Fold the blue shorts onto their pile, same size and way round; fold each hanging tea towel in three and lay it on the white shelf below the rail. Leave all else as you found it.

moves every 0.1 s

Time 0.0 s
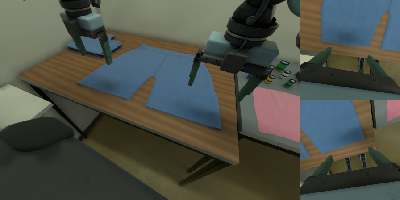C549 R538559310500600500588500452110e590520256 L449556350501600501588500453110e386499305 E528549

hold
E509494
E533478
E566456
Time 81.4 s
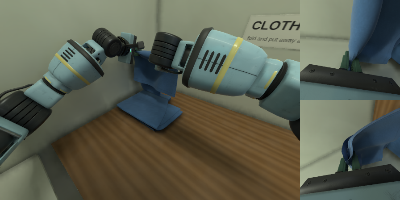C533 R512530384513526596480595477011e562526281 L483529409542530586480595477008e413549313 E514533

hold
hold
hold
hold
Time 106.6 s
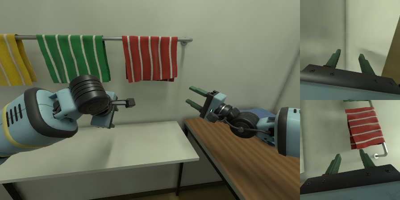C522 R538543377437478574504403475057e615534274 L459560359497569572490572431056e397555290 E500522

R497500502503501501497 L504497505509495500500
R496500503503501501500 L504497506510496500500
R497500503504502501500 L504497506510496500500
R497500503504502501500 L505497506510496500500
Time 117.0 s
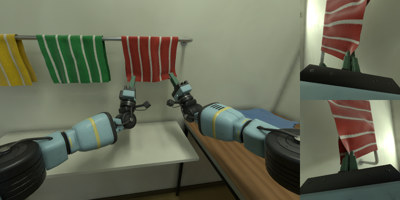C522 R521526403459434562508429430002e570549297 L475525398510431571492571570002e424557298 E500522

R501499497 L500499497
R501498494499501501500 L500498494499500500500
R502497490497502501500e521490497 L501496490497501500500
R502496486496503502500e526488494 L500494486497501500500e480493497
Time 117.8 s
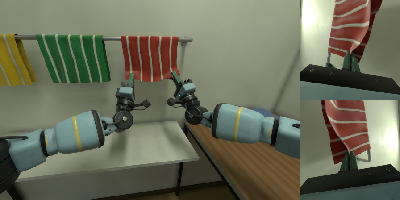C522 R522523393466438571507423436002e588543292 L476521388511437577493576564002e410553295 E500522

R503493476494502501500 L501490477494501500500
R502492476494501500500e521487489 L501489476494501500500e484488495
R502491476493500500500e521484488 L501489476493500500500
R502490475492500500500e520484486 L502489476492500500500e492493497
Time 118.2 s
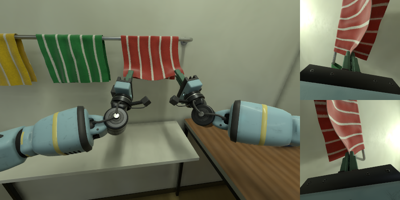C522 R524518381469446578506417445002e598537287 L476516376512446583494583555002e402548293 E500522

R502489474491500499500e520482484 L503488475491500499500e490487495
R503487472490500499500e520478482 L502487473490500498500e491480495
R503487471489499499500e518478481 L503486472489500499500
R503486471489499499500e516474479 L504486472488500499500
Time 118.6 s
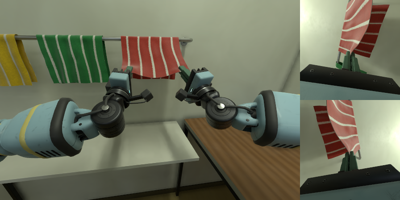C522 R525514369468458585505409458002e607529279 L477511364511458590495590542002e398542291 E500522

R502486473488500498500e514477480 L504487473488499499500
R503486474488500498500e514484481 L503486474489499498500
R503488476489500499500e512489484 L503487477489500498500
R503488479490500499500e509490486 L503488479489500499500
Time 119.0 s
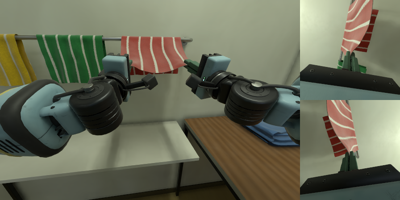C522 R526508357467474591503404474002e613521271 L479505353510474596497597526002e398534289 E500522

R501488481490500499500e507491488 L502489481490500499500
R501489483490500499500e507492489 L502489483490500499500
R502489484490500499500e505492490 L502488484490500499500
R502489484490500499500e504492491 L502488484490500499500
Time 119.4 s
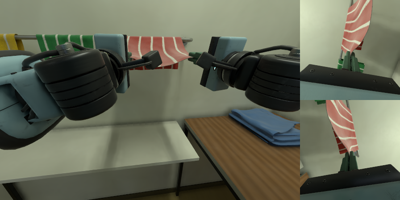C522 R527503350467487594502401487002e615517266 L480501346510487599498599513002e400527288 E500522

R502489483489500499500e504493492 L502489484490500499500
R502489484489500499500e501493494 L502488484490499498500
R501489485490500498500e500494496 L502489485490499499500
R501489485490500498500e499495498 L501490486490500499500
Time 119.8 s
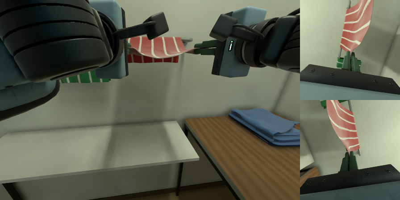C522 R528498342467504594499400504002e616515263 L481495338510504599500600496002e403520287 E500522

R501490486491500499500e499496499 L501490487491500499500
R501491487491500499500e497497501 L501490488491500499500
R501492489492500499500e496497502 L502491489492500499500
R501492491493500500500e497496501 L501492490493500499500
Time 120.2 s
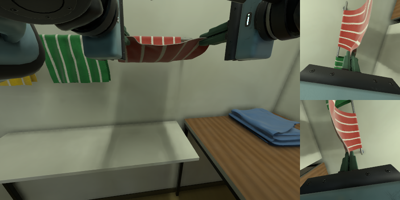C522 R528493336467517593498402517002e615513264 L481491332510517598502598482002e406514286 E500522

R501493492494500500500e497496501 L501493492494500499500
R501495493495500499500e497498502 L501495493495500499500
R501497496496500499500e497500503 L500497495496500500500
R500498498e498502504 L500498498
